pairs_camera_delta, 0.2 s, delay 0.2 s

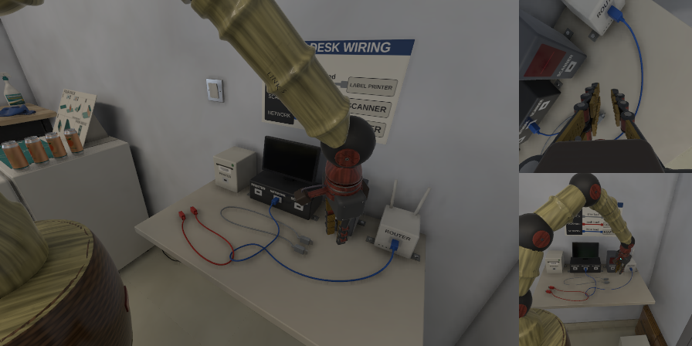R 191 144 560, 18 70 69, 16 67 -72, 20. Base. Camera 483, 1 -88 -47

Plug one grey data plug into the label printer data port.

position x=-70 y=+6 z=+5 rotation rx=+9.8 ry=+17.4 rz=+15.3
